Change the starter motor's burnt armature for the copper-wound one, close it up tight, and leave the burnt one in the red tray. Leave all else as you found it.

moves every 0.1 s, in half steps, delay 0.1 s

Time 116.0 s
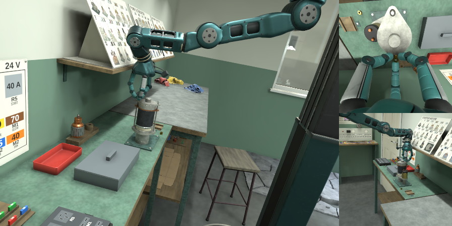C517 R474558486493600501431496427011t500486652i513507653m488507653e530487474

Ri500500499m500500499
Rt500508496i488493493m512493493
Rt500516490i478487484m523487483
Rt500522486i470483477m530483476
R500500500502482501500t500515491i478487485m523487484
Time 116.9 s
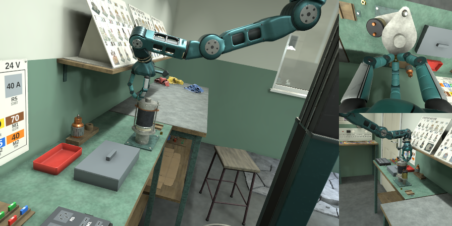C517 R473559486493600501464498407007t500489651i511506652m490506652e538503472

R500500500509388499500t500518489i475486482m525486481
R503500499508386501500t500520487i473484479m528484478
R502500501507388499500i472484479
R502500501507388499500t500521487
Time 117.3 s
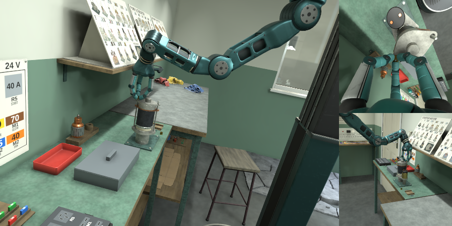C517 R473559485493600501534503406007t500488651i510506652m490506652e548515472

R502500501506388501500
R502498501506400501500
R502498501504442502500
hold
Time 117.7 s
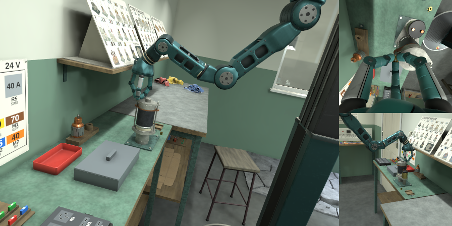C517 R473559485494600501591506459007t500489651i510506652m490506652e556522477

hold
R502498501500506500500t500519489i475486482m526485481
R502498501500510500500t500509495i488493493m512493493
R502496501500510500500t500499500i500500501m500500501
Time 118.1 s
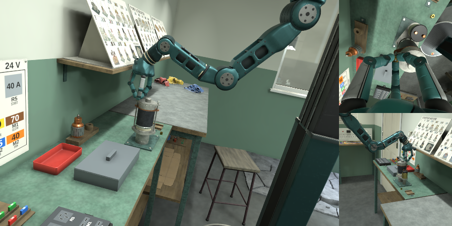C517 R473559485493600501594507465007t500489651i510506652m490506652e557523477

R502494501498512499500i501500500m499500500
R502494501497532501500t500499500i501501500m499501500
R502496501496556500500t500499500i502501499m499501499
R500498500496584500500t500497500i503502500m498501499
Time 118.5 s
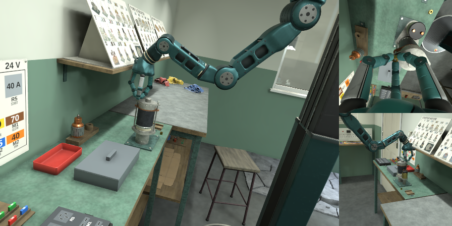C517 R474558486493600501585506448012t500486652i512507652m487507653e555521476

R498498499493602501500t500494500i505503500m495503499
R498498499493610501500t500493500m495503499
R498500499493614501500t500496500
R498500499493612501500t500499500m499501500
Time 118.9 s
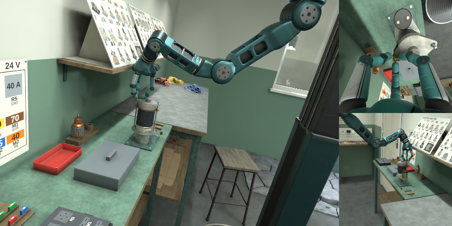C517 R474557486493600500536503407021t500480652i516509652m483510652e548515473

R500500500494608499500
R500500500494598499500
R499502502496584500500
R499504502496570500500
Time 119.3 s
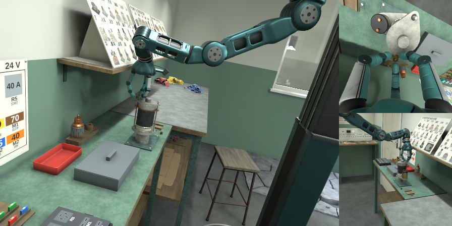C517 R474558485493600501453498412024t500479652i517510652m482510652e534496473

R502502501496544500500
hold
R502502501500502500500
hold
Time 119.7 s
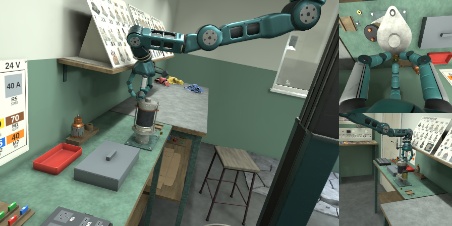C517 R474558486493600501431496427024t500479652i517510652m482510652e531489474

hold
Rt500502500i498499500m501499500
Rt500504500i496498500m503498500
Rt500504500
Rt500504500i496498500m503498500
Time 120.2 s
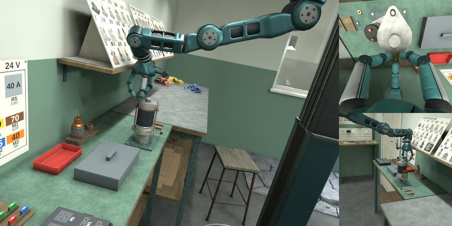C517 R474558486493600501432496427021t500481652i516509652m483510652e531489474

Rt500504500i496498500m503498500
Rt500504500i496497500m503498500
R500500500t500504500i500500499m504498500
Rt500504500i501500499m504498500
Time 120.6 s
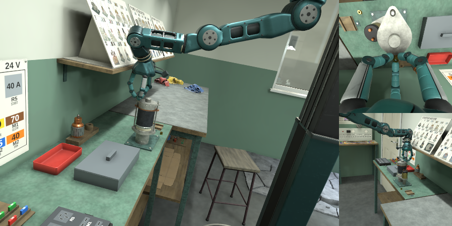C517 R474558485493600501432496427012t500487652i512507653m487507652e531489474

Rt500503498i494496497m504498498
Rt500511494i482490491m514492491
R498500499500496500500t500515490i476486485m520489486
R498500499503470499500t500515492i478487486
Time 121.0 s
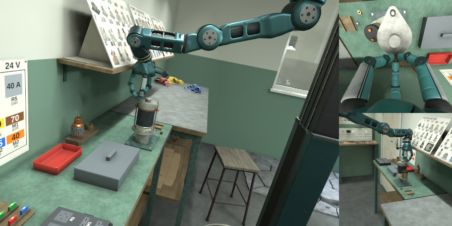C517 R474559486493600501432496427008t500488652i511506652m489506652e531489474

R500498500504440500500
R500498500504416500500t500516491i477487485m520489486
R500500500507398499500t500518489i475486482m523487483
R500500500509390499500t500520487i473484479m525486481
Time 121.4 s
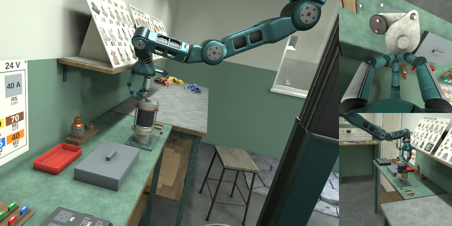C517 R474559486494600500483499401007t500489651i511506652m489506651e540505472

R500500500509388499500i472484479m525486481
R500500500507388499500
R502500501506388501500m525486481
R502500501506386501500
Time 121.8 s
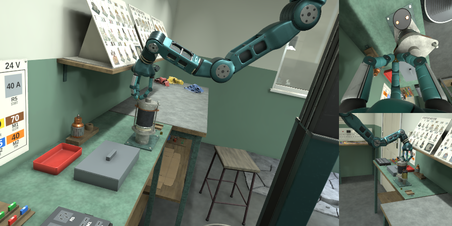C517 R473559486494600500562504421007t500489651i510506652m489506651e552518474

R503500499508388501500
R502498501506420501500
R502498501502466501500
hold
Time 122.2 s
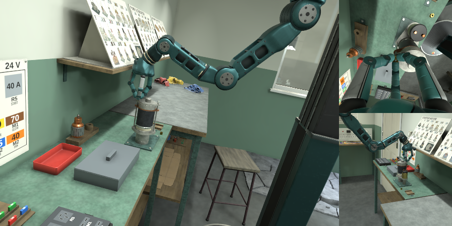C517 R473558486493600501594507466007t500489651i510506652m489506651e556523477

Rt500520488i474485480
Rt500514492i481489487m518490488
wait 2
R504498500
hold
Rt500516491i479487486m520489487
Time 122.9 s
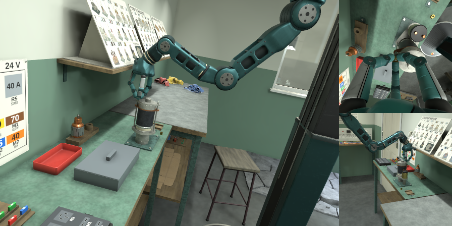C517 R473558486493600501594507467007t500488651i510506652m489506651e557523478

Rt500519489i476486483m523487484
Rt500521487i474484480m525486481
R504498502500502500500t500514492i482489488m517490489
R504496502500506500500t500503499i496497498m504498498
R504496502500510500500t500499500i501500500m499500500
R504494502500510500500t500498500i501501500m499501500
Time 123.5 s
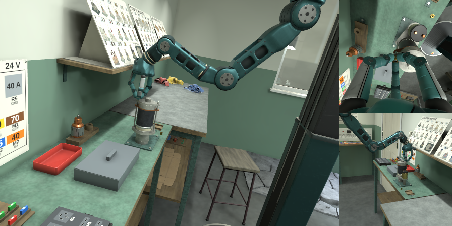C517 R474558486493600501593507464009t500488652i511506652m488507652e557523477

R502494501500514500500t500498499i502501499m499501499
R503496499497536501500t500498499m499501499
R501498498496562500500t500496500i505503500m496502500
R500498500494588499500t500495501i505503501m495503501
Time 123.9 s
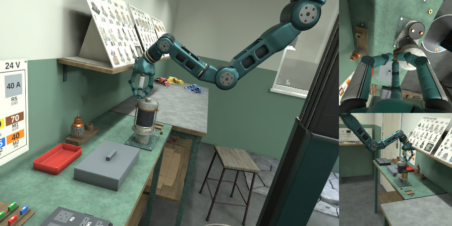C517 R474557486493600501587507451013t500485652i512507651m487508651e556522476

R498498499494606499500t500495501m497502501
R498500499493612501500t500498501
R498500499493612501500
R500500500493612501500i502501501
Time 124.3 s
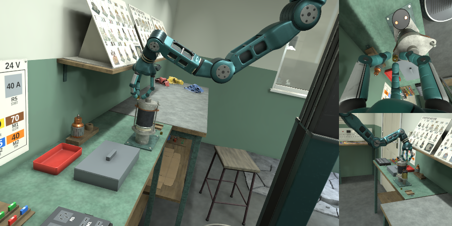C517 R474557486493600500522502403023t500479653i516509652m483510652e545512472

R500498500494608499500
R498500499494598499500
R497504501496588500500
R501504503496566500500
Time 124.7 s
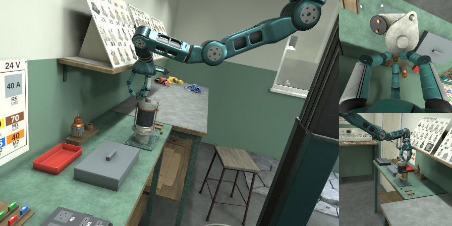C517 R474557485493600501456498410024t500480653i518510653m483510652e536499472

R503500503497532501500
R502500501
R501502498500500500500
hold
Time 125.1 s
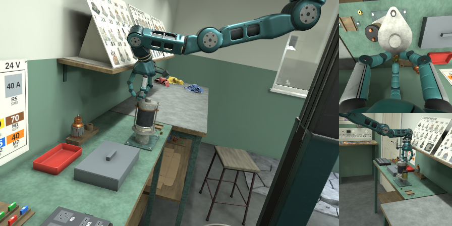C517 R474558486493600501431496427024t500480653i518510653m483510652e532491474

hold
hold
hold
hold
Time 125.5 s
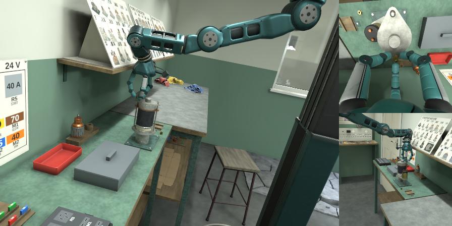C517 R474558486493600501431496427024t500480653i518510653m483510652e531490474

hold
R498500499
hold
hold
hold
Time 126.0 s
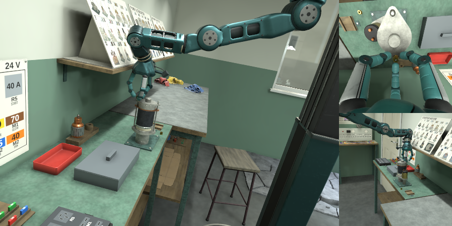C517 R474558485493600501432496427024t500480653i518510653m483510652e531489474

Rt500506500i495497500m504498501
hold
Rt500506499i495497499m504498500
Rt500506499i494497499m505497499
